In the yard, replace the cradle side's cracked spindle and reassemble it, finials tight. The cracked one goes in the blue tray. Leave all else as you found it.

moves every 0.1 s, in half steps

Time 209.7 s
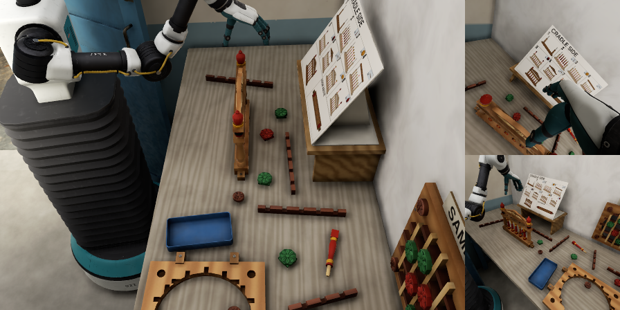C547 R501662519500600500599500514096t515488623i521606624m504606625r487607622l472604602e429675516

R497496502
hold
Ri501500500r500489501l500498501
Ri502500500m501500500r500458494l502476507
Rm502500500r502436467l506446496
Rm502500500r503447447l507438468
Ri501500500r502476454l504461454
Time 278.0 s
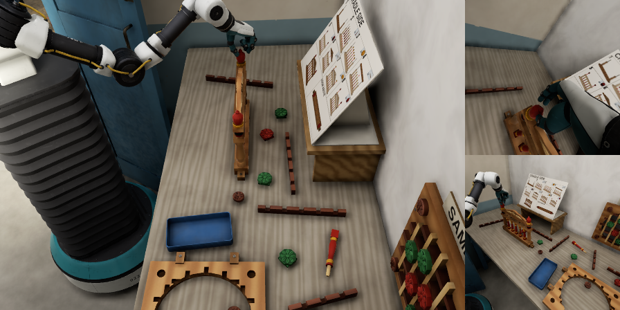C547 R497692550500600500584500553028t513530623i524573626m506573626r490540566l478539559e409675512

R495504504500522500500t504495501
R495504504500522500500t504495501
R496502501500524500500t502496501
R497500500500524500500t501497501
R497498500499522498500t499497500
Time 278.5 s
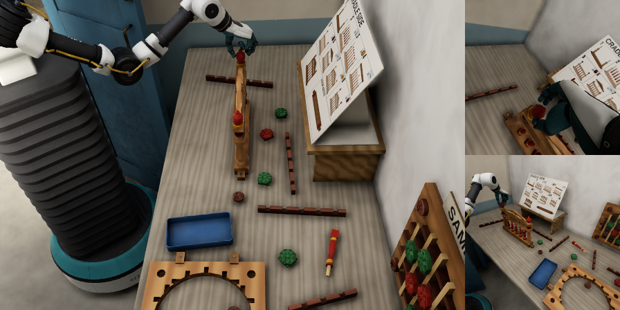C547 R496693550500600500594500535036t517523624i524573626m506573626r490540566l478539559e406677515

R497502500499518498500t498498500
R496508501500512500500
R496508501500506500500
hold
hold
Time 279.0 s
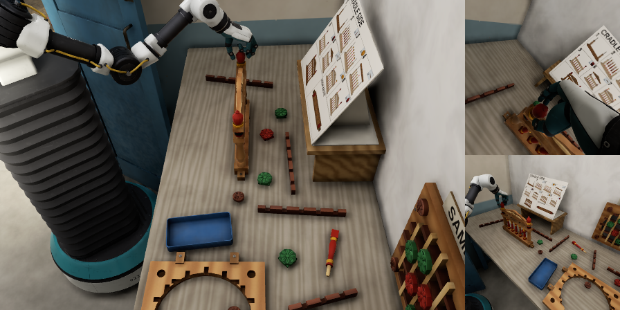C547 R496695550500600500597500526037t515521624i524573626m506573626r490540566l478539559e404677516

hold
hold
hold
R499494498
R498494497
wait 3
Rt500505500i500494500m500495500
hold
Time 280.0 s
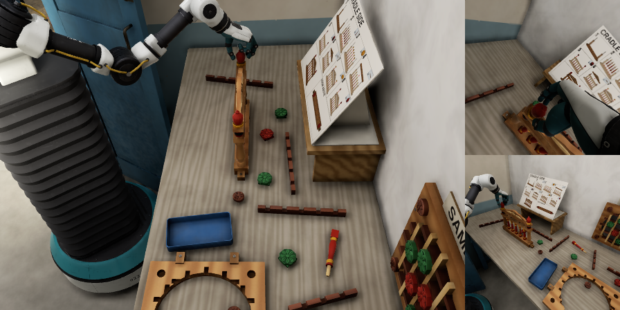C547 R496695549500600500597500526036t515521624i524572626m506572626r490540566l478539559e405677516

Rt500505500i500494500m500494500
Rt500504500i500494500m500494500
Rt500499500i500498500m500494500
Rt500501500i500498500m500499500
Rt500506499i500496499m500498499r500500499
Rt500509498m500498498r500500497l501501498
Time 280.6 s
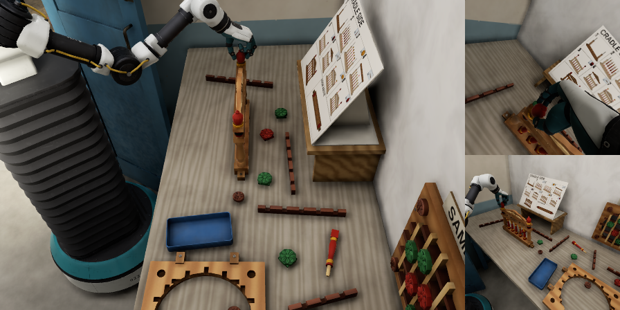C547 R497695549500600500597500526027t515524625i524567626m506566626r490540566l478539559e405677516

R496496501500504500500i499495499m500497499
R496496501500518500500t501507499r500500497l501501497
R497496500500536500500t501506499r500500497
R498496501500564500500m500496499l500500498
R497496502500586500500
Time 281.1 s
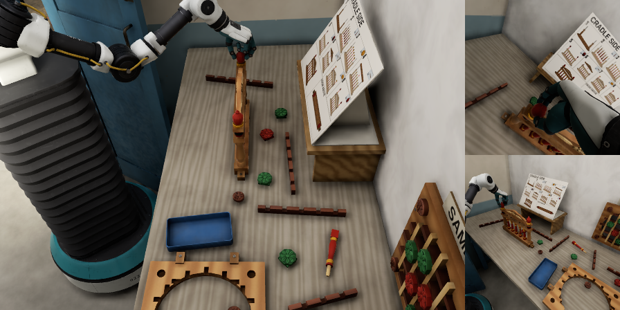C547 R496695549499600501600501500025t514525625i524566626m506565626r490540561l479540556e403676520

R497496502499596498500t502507499m500497499r500501498l500501498
R498496501499596498500t502508499i499495499
R498496501499588498500t503509498
R498496501500580500500r500501498l500500499
R497496500500560500500m500497499l500500499
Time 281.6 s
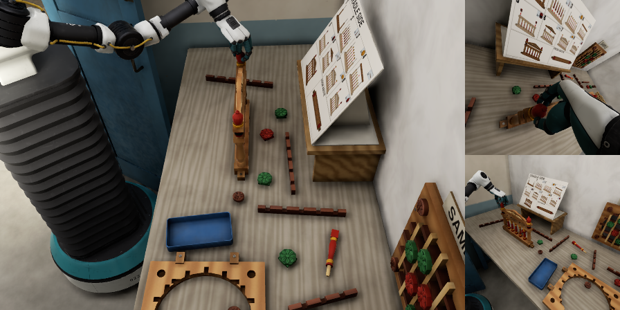C547 R496695550500600500570500429025t514525625i523566626m506565626r490541559l478541554e408662531

hold
R497496500500498500500
R498496501500476500500
R497496500500454500500
R497496500500428500500
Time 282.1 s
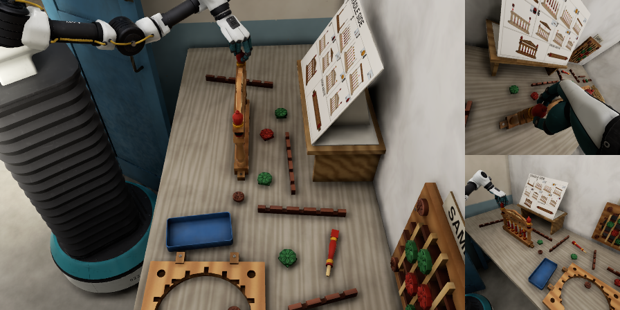C547 R496695549500600500573500431025t515525625i523566626m506565626r490542558l478541553e407663531

R497496500500410500500
R498496501500398500500
R497494502500390500500
R496494501500384500500
R496492501500382500500
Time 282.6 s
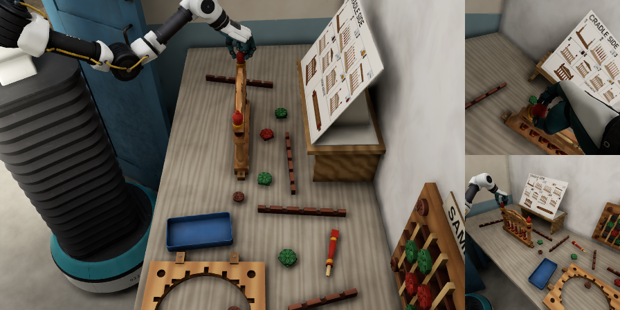C547 R496695549499600500599501515025t517525625i523567626m506565626r490542558l478541553e404676518

R496492501502384499500
R496490501502386499500t499509498i500494498r500501499l501500499
R496490501500384500500
R496488501501390502500
R494488499501410502500
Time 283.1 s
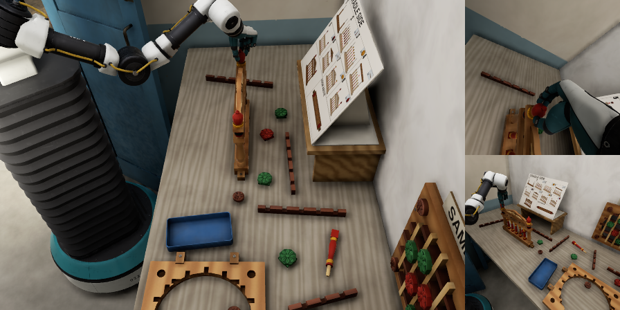C547 R497694550500600499539501592025t516526624i524566626m506566626r490542557l479541552e416669506

R494490499501432502500
R494496499501444502500
R497494500501448502500
R497494500500458500500
R496494501
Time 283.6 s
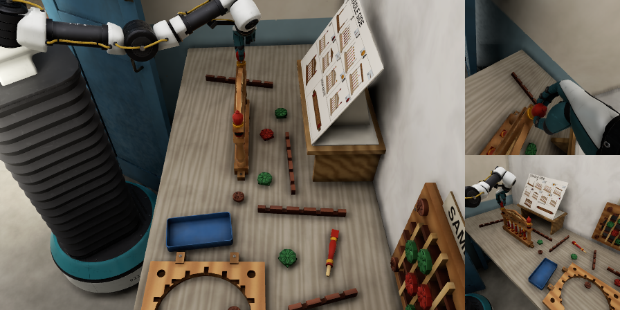C547 R497693550500600500489500599025t515526624i524566626m506566626r490542557l479541552e425650509

R493496501500494500500
hold
hold
hold
hold
R496480501t502508499
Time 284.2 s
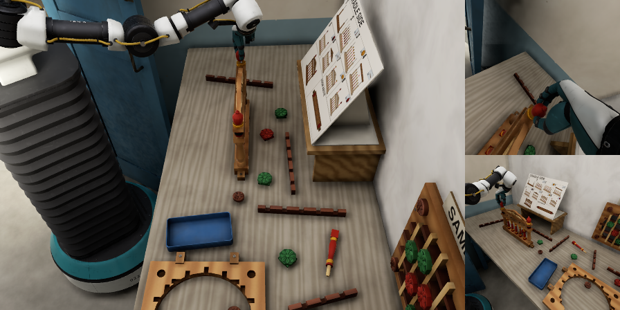C547 R496693550500600500486500599025t515526624i524566626m506566626r490542557l479541552e426648509

R492466503
R484468512499502498500t502507499i499495499r500500501l500500501
R473488524500506500500
R461518538500512500500
R453542547500516500500t500507499
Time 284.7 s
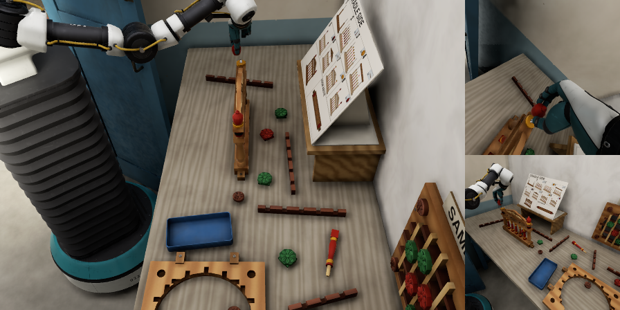C547 R492690554500600500491500600025t516525625i524566626m506565626r490542558l478541553e422656510

R447568546500522500500r500500501
R448586541500528500500l500500501
R451600531500532500500i499496499
R454604523500532500500t501507498
R461606518500532500500
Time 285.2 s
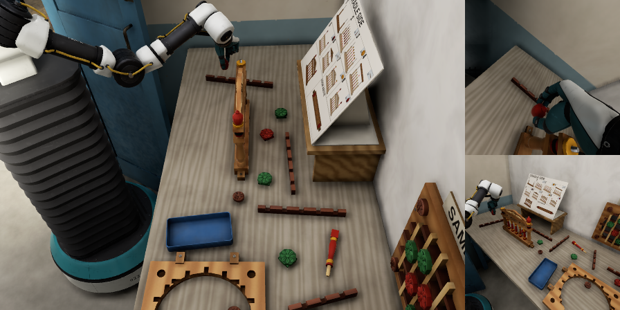C547 R480713563500600500515500599025t516525625i524566626m506565626r490542559l478541554e406678511

R470610513500530500500
R484610505499530498500
R496610498499528498500
R500594497502518499500
R502576496502510499500
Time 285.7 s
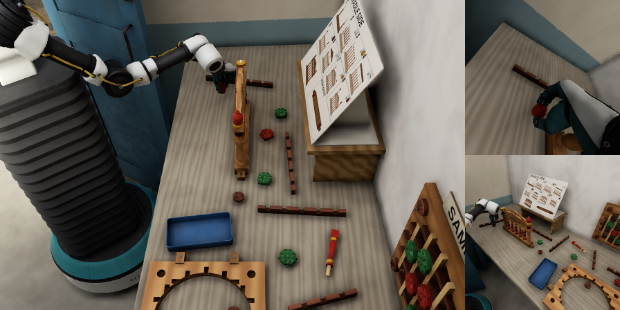C547 R477742565499600500538500592025t516525625i524566626m506565626r490542559l478541554e397686512

R502550496
R499532498
R497514500
hold
hold
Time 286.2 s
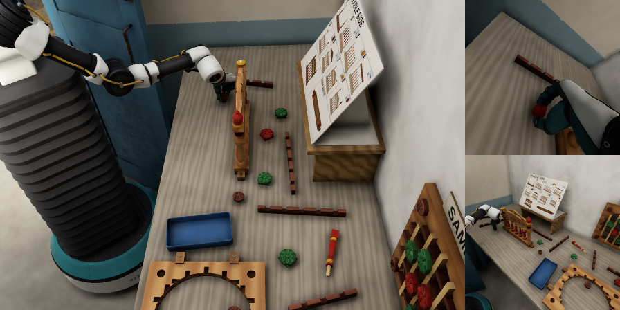C547 R477750564500600500540500592025t516525624i524566626m506565626r490542559l478541554e398685512

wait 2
Rt500503500i500498500m500499500
Rt500499500i500499500m500499500
Rt500498500i500502500m500502500
Rt500496500i500504500m500504500
Rt500491500i500512500m500512500r500499502l500500501
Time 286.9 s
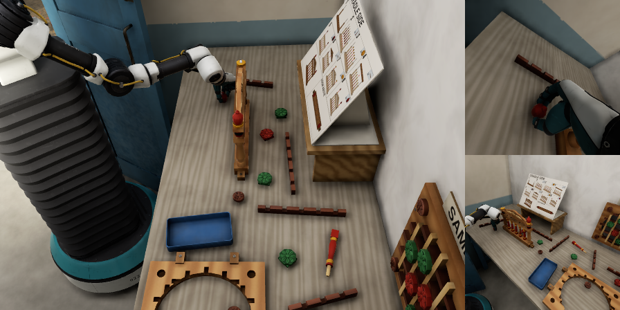C547 R477750564500600500540500592030t515523625i524568626m506567626r490542559l478541554e398685512

Rt500493500i500509500m500510500r500500502l500500502
Rt500497499m500506499r500500502
Rr500500502
Rt500501500r500500502l500500502
Ri500499499
R498486501r500500502
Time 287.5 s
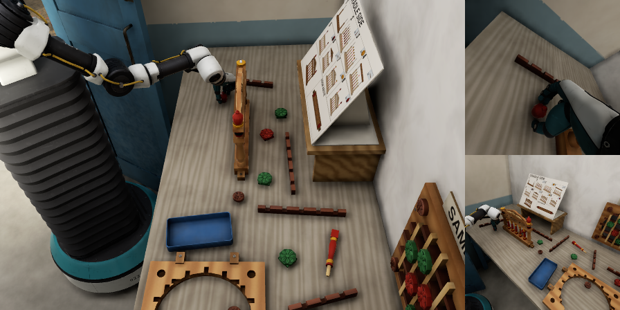C547 R477750564500600500540500592044t515517624i524576625m506576625r490542563l478541557e398685512

R498470501l500500501
R497454500
R497440500500502500500r500499501
R492426499500510500500l501499501
R483412498500520500500r500499502l501498502
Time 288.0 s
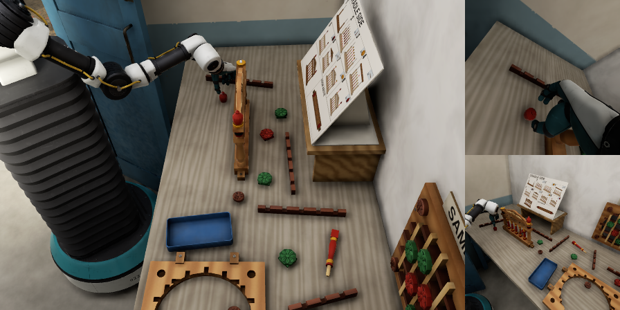C547 R476736564500600501544499590043t515517624i524576625m506576625r490541565l478540558e395687511

R475404494500530500500
R475400491500536500500
R482404486498540501500
R487408480498540501500
R496414475498538501500
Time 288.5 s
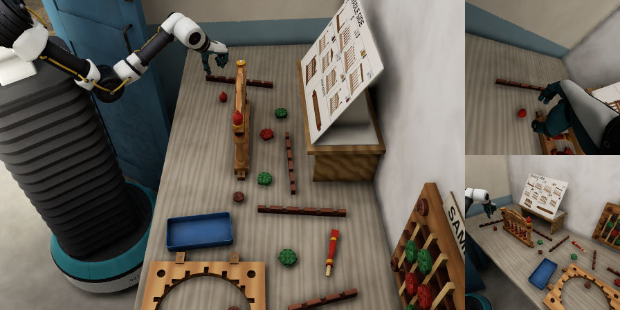C547 R472712560500600500571500570043t515517624i524576625m506576625r490540566l479539560e388691513

R501418469500538500500
R509422463500540500500
R514426459500540500500
R520432454498540501500
R526438449498538501500
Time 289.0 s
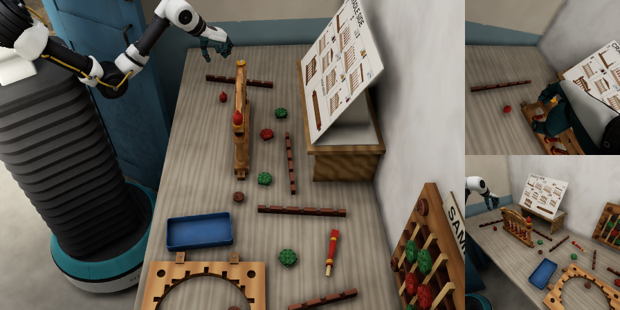C547 R476694549500600501591500541043t515517624i524576625m506576625r490540566l479539560e391688514

R533442441498538501500
R539448436499538498500
R545452431499540498500
R550456428500540500500
R554460422500540500500
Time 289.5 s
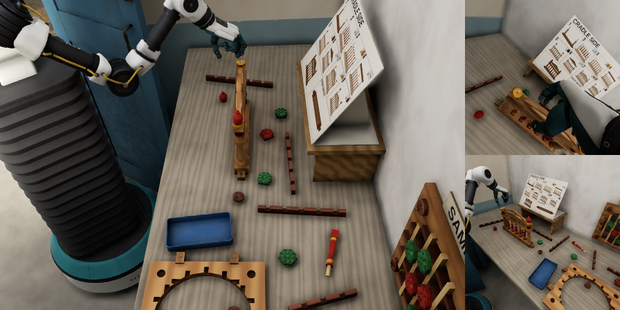C547 R488682532500600501600500507043t515517624i524576625m506576625r490540566l479539560e403682508

R557466420499538498500
R554472420497538500500
R551474419500538500500
R544478420500540500500
R537480420499540498500
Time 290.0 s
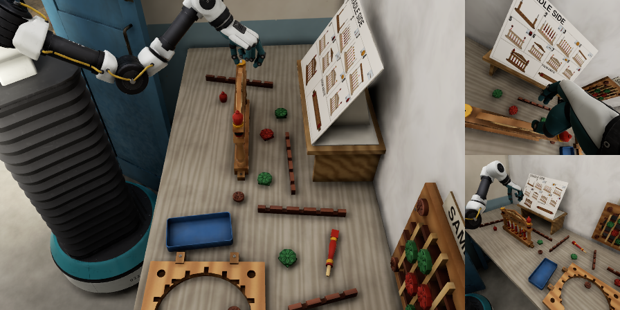C547 R502677510499600501596501472043t515517624i524576625m506576625r490540566l479539560e414673499

R528486422499540498500
R519490424499538498500
R509496424499538498500
R500500429499538498500
R489506430500540500500
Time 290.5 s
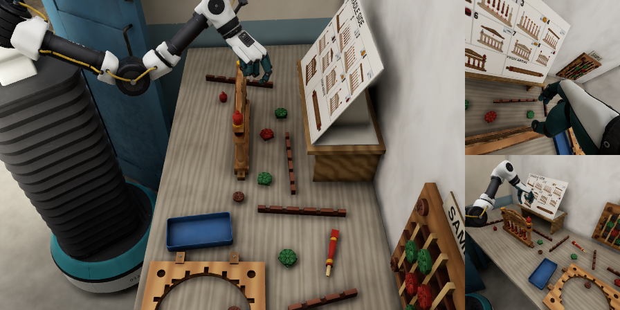C547 R507676491500600500581500441043t515517624i524576625m506576625r490540566l479539560e419669491

R478512433500540500500
R465516436498540501500
R452524439498538501500
R448526447500534500500
R449526454499530498500
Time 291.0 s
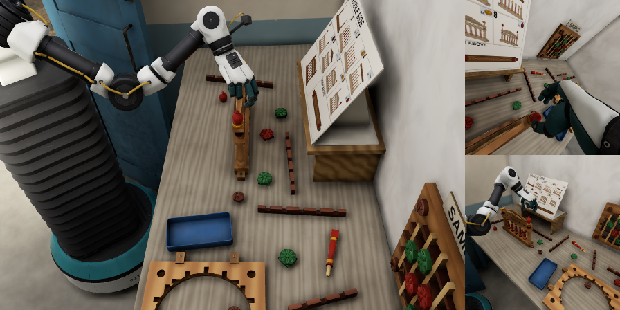C547 R497683475500600501557500418043t515517624i524576625m506576625r490540566l479539560e415673479

R459524471500520500500
R476526486498510501500
R489520496
R497508502500502500500
hold
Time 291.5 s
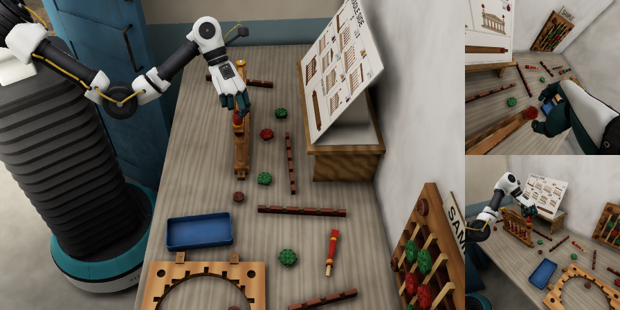C547 R493688472500600500550500414043t515517624i524576625m506576625r490540566l479539560e411677474

hold
hold
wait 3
R497508500
R497518500
R497526500
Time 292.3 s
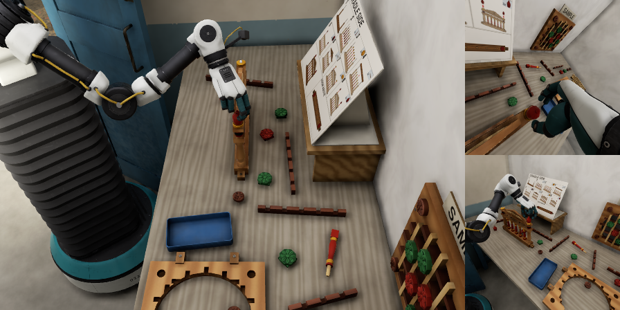C547 R493691472500600500550500414043t515517624i524576625m506576625r490540566l479539560e410678474

R497524500
R497524500
R498520501
R497510502
hold
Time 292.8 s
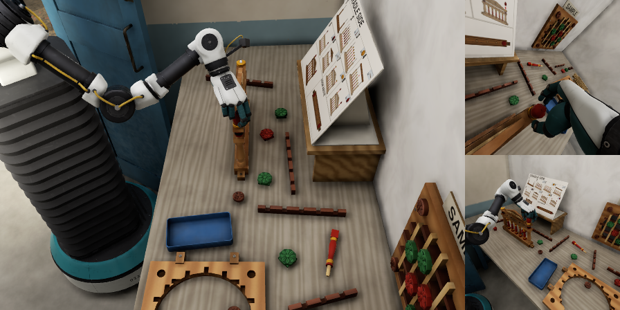C547 R493696472500600500550500414043t515517624i524576625m506576625r490540566l479539560e408680474

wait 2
Rt500505500i500496500m500496500
hold
Rt500505500m500496501
Rt500504500i500496501m500496501
Rt499504500i500496500m500495500
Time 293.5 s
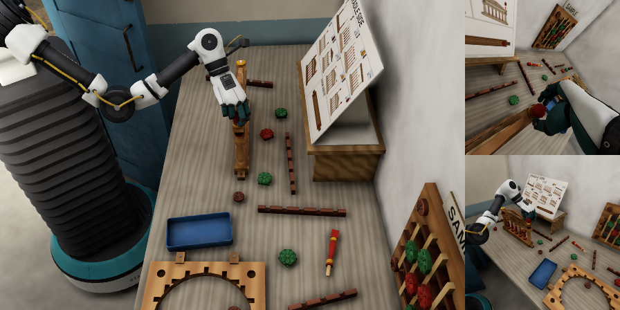C547 R493696472500600500550500414034t516523625i524571625m506572626r490540566l479539560e408680474

Rt499504500i500495500m500494500
Rt499500500i500494500m500494500
Rt500499500m500495500
Ri499500500m500494500
Rt501510498i499496499m500496498
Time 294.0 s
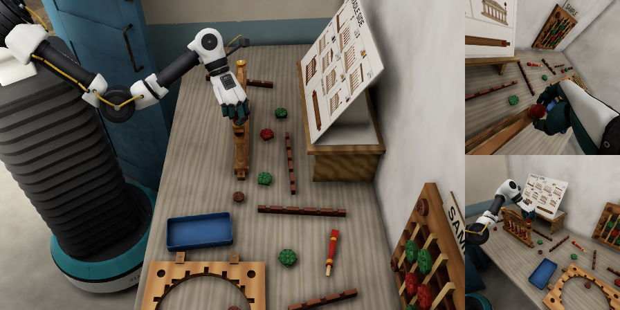C547 R493696472500600500550500414027t515523625i524566626m506564626r490540566l479539560e408680474

Rt502526492i498489496m499490495r500500497l500501498
Rt503533488i498485495m499488493l501500497
R498496501500494500500t503531489i498485495m499487494l501501497
R497496500500482500500r500500497l501501497
R499496498500458500500t503531488i498484494m500486494r500500497
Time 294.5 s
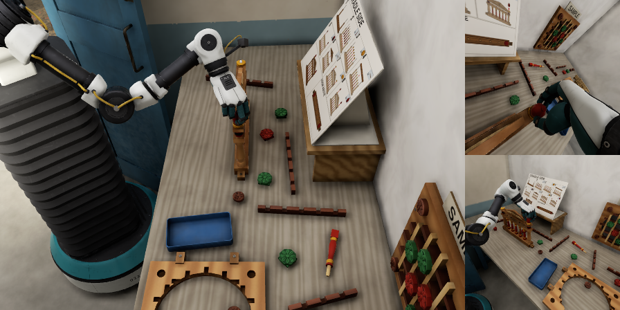C547 R493696472500600500555500416023t516526624i524565625m506563625r490540563l479540557e408680472

R500498497500424500500t502535486i497481494m500485493l500500498
R502498499500400500500t501539483i497480493m500484493r500500497l500500498
R502496499500388500500t498541481i497479492l500500498
R502496503502388499500t496541481i498478491r500501497l500501498
R502496506502388499500t493540481i498477491m499488493l500501498
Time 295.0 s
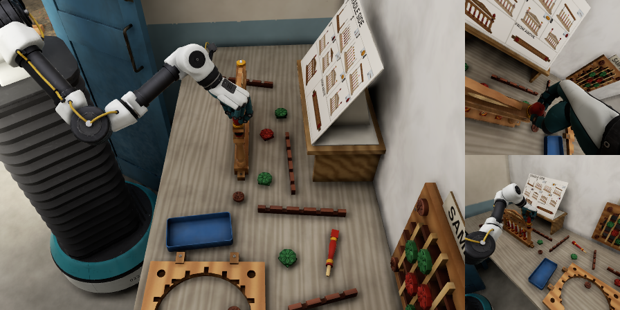C547 R493696471500600499599500484021t523527624i522566625m506559624r490541559l479540553e399670440

R499496508501398502500
R499498506501412502500t496539482m499485492r499501498l500501498
R500498503502422499500
R497498500500426500500
R499498498500428500500
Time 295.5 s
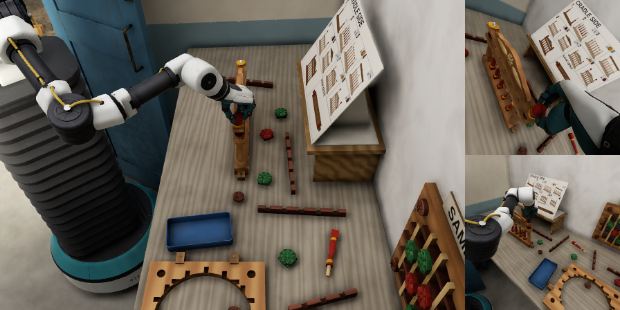C547 R494696472500600500581500559021t512528624i523566625m505563625r490542556l478542551e400651427

R499498498501428502500t505537483m501482491r500501499
R499498498500424500500
R499498498498416501500
R498498497498416501500
R496498498498424501500
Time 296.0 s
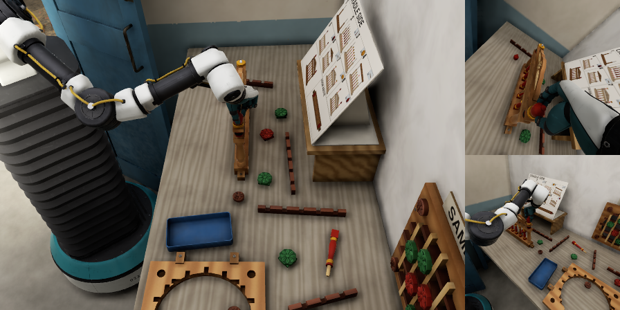C547 R494696472500600500526500597021t512528624i524566625m508564625r490543556l478542551e412657443

R496498498498436501500
R495498497498442501500
R495498497498448501500t506537483
R493498498498466501500
hold
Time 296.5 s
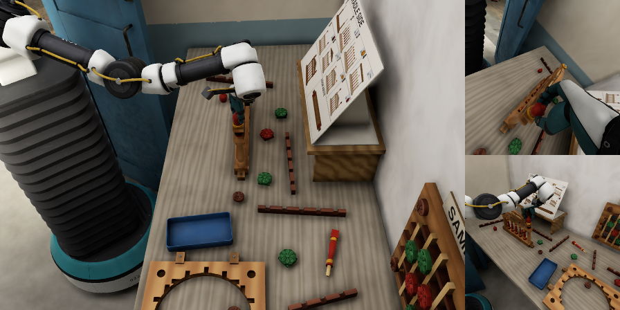C547 R494696472500600501479499598021t513528624i524566625m508564625r490543555l478542551e425649463

R492498496497496500500
hold
hold
R495498497
Rt507538483
